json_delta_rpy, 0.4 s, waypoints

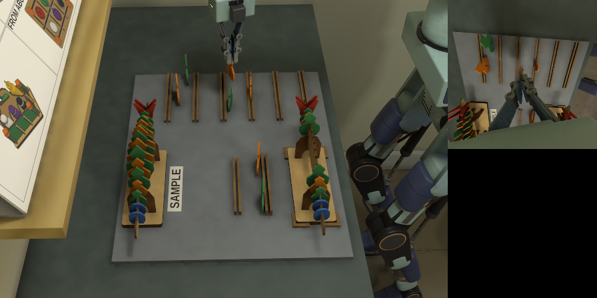R 538 -71 160, 1 0 -100, -97 -25 -1, 3. Base. Camera 672 1150 1097, -6 -69 -72, -99 10 -1

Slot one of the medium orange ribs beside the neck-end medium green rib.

{"arm": {"position": {"x": -47.2, "y": 120.4, "z": 27.8}, "rotation": {"roll": 0.7, "pitch": 1.0, "yaw": 24.9}, "grip": 0.00}}
